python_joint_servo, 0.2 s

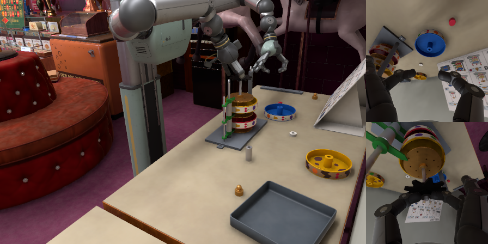R joints 104 42 -92 130 -64 -5 43, 469 -42 1038, 29 40 -87, -73 68 6, 17, tips 0 -20 129, 23 77 145, 0 15 131, -23 78 145. L joints 114 69 -117 123 -51 2 12, 514 232 981, 32 -39 -86, 68 73 -8, 42, tips 0 31 129, 23 -102 129, 0 -29 130, -23 -99 132. Torso joints 729. Base. Camera 942 -1075 1385, -54 73 -43, 82 57 -6
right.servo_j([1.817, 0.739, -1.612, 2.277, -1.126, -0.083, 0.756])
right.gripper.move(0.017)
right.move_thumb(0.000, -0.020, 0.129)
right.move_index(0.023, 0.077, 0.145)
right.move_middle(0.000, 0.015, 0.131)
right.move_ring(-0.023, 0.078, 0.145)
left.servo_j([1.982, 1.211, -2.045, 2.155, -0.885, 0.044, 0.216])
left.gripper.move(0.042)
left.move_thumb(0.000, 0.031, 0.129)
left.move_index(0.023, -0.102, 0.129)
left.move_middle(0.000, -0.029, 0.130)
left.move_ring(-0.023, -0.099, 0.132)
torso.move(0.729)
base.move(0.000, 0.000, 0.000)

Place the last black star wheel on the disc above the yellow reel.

right.servo_j([1.737, 0.738, -1.652, 2.269, -1.089, -0.178, 0.713])
right.gripper.move(0.003)
right.move_thumb(0.000, -0.001, 0.117)
right.move_index(0.023, 0.077, 0.146)
right.move_middle(0.000, -0.013, 0.111)
right.move_ring(-0.023, 0.077, 0.146)
left.servo_j([1.981, 1.210, -2.045, 2.154, -0.885, 0.044, 0.215])
left.move_middle(0.000, -0.030, 0.130)
left.move_ring(-0.023, -0.103, 0.129)
